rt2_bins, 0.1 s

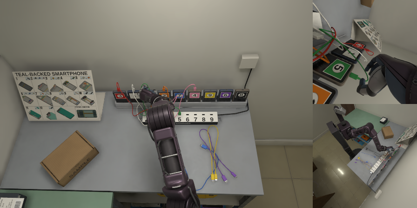R 384 -666 189, 27 -88 -40, 96 27 5, 13, tips 14 22 91, 14 57 91, 5 37 62, -8 34 56, -18 33 50. Base. Camera 39 -13 1240, 22 -47 -85, -95 -30 -8

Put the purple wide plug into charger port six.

0 124 146 129 144 137 133 214 128 128 128 128 128 128 128 128 128 128 128 128 128 128 128 128 128 128
